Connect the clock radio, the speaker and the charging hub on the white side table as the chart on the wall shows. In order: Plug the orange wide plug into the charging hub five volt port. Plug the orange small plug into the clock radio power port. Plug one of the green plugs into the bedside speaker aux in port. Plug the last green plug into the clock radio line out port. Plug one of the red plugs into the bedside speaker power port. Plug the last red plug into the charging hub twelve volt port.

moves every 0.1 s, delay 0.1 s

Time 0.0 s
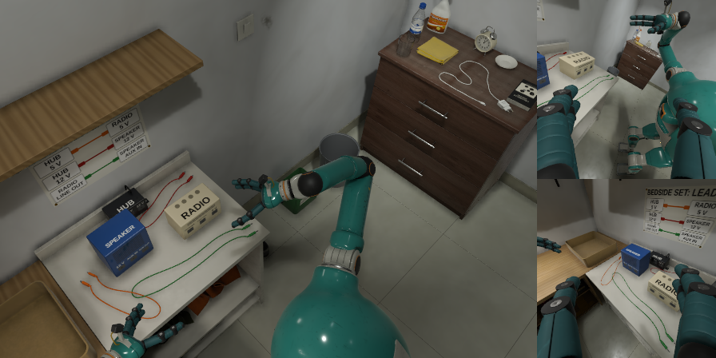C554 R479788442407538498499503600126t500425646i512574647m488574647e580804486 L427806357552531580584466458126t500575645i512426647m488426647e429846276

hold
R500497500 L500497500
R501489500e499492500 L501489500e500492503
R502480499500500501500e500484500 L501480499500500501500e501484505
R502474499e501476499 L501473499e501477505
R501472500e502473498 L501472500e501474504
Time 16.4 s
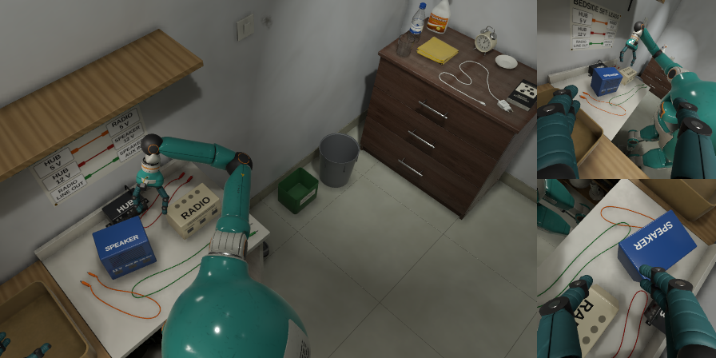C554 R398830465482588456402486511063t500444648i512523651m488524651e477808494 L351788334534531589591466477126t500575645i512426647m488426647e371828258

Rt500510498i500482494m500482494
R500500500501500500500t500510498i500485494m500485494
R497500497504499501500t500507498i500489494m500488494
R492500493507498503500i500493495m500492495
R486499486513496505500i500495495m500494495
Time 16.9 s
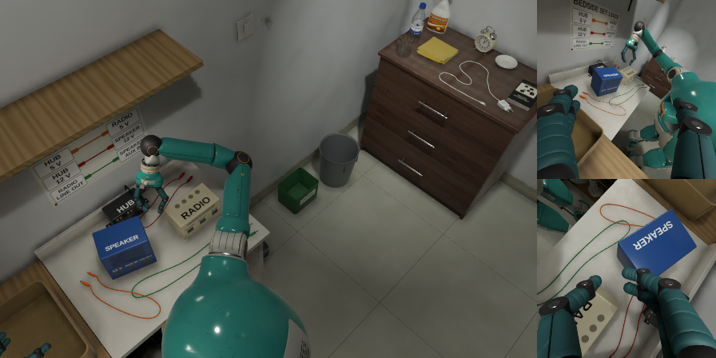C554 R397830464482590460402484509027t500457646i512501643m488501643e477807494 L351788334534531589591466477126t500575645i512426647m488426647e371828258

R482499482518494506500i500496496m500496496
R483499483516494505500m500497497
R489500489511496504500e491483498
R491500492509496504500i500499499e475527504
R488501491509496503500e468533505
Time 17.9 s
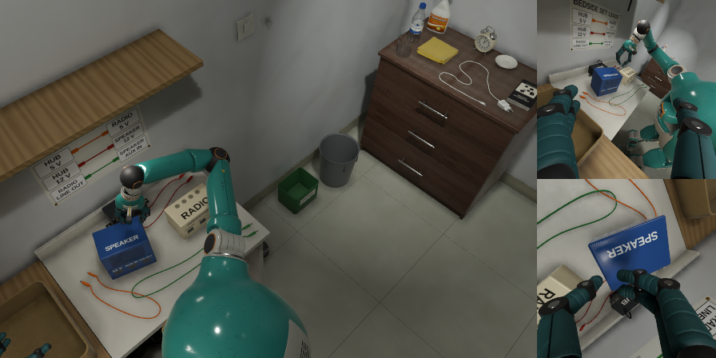C554 R382830451471596498406472480021t500458645i512496638m488496638e457801493 L351788334534531589591467477126t500575645i512426647m488426647e371828258

R461499466515481506500e445500484
R459499463512477505500e450495481
R458500463509475504500e454499479
R457501463508475504500
R458504465507475504500
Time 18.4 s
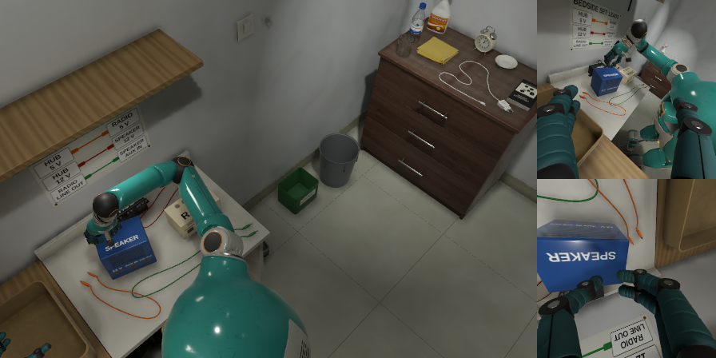C554 R361829432462592506425473439021t500458645i512496638m488496638e429803484 L351788334534531589591466477126t500575645i512426647m488426647e371828258

R461508467507477502500
R467516472508481499500
R473526476509486495500
R479537483509490490500
R484546488509494487500
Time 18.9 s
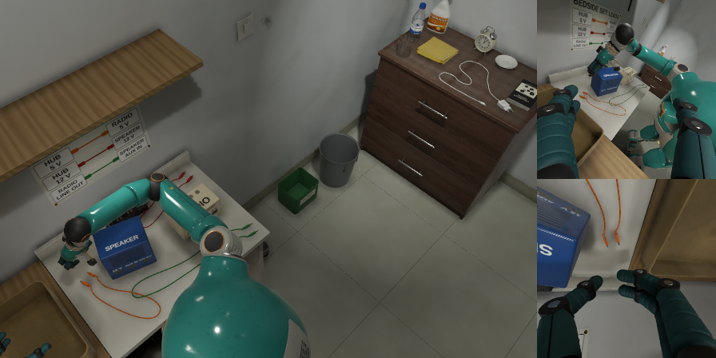C554 R343839416463593507451487414021t500458645i512496638m488496638e410807469 L351788334534531589591466477126t500575645i512426647m488426647e371828258

R489553491510497485500
R491555493511498484500
R491555493510499483500
R492552493509499484500
R494545494508499487500
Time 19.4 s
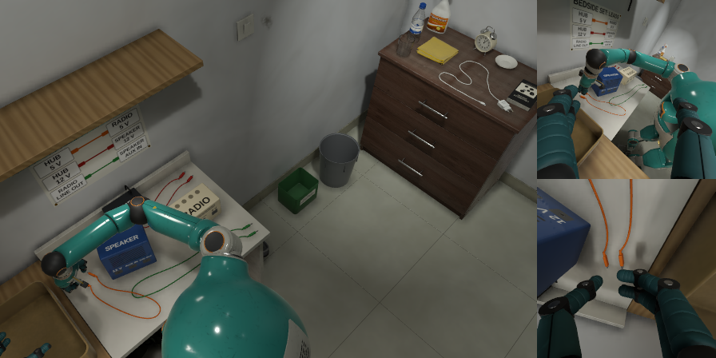C554 R338865412489597522456515411021t500458645i512496638m488496638e397816452 L351788334534531589591466477126t500575645i512426647m488426647e371828258

R495535496506499490500
R496524497504500493500
R497515498503500496500
R499507499
hold
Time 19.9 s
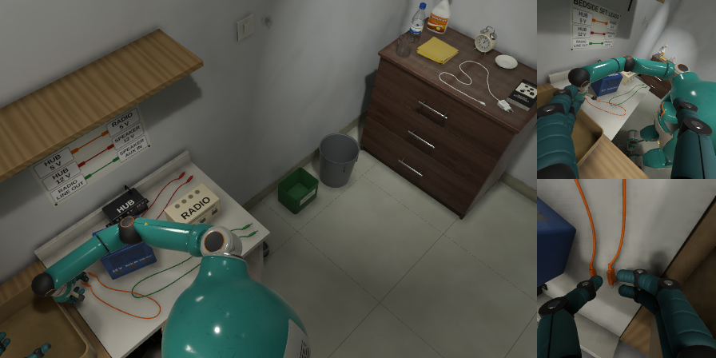C554 R336882410506594533462533414021t500458645i512496638m488496638e392822437 L351788334534531589591466477126t500575645i512426647m488426647e371828258

R500500500500500500500
hold
hold
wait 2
R500501504
R500503507
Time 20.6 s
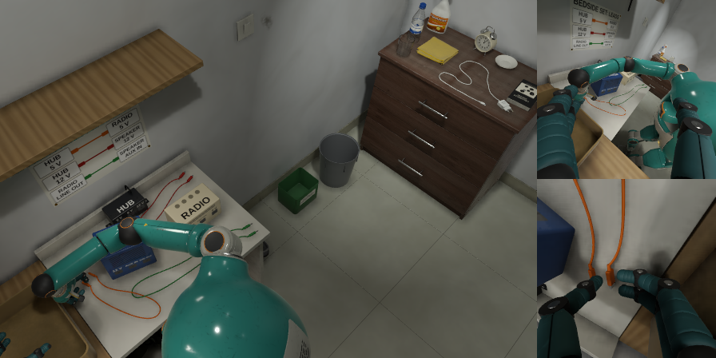C554 R336882410506594533462533414021t500458645i512496638m488496638e392822436 L351788334534531589591466477126t500575645i512426647m488426647e371828258

R501506508
R501509507
R501510505
R501510503
R500508501
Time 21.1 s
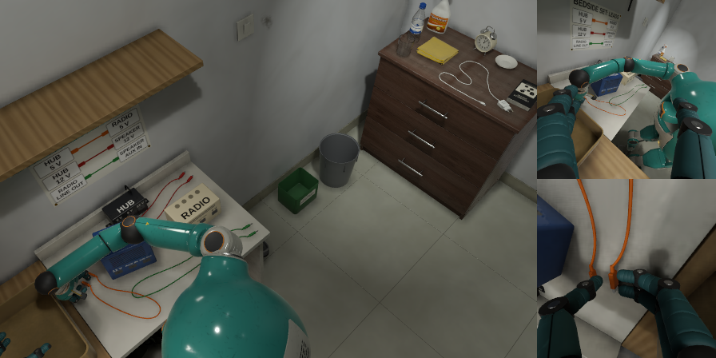C554 R336886413506594533462533414021t500458645i512496638m488496638e393824438 L351788334534531589591466477126t500575645i512426647m488426647e371828258

R500506500
hold
hold
hold
hold
hold
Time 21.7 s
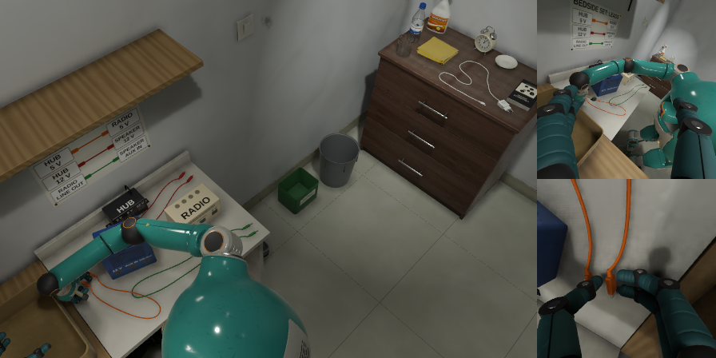C554 R336888414506594533462533414021t500458645i512496638m488496638e393825438 L351788334534531589591466477126t500575645i512426647m488426647e371828258

Rt500517500i500498498m500498498
Rt500516501
Rt500515501i500499499
Rt500515500
Rt500513499
Rt500517498
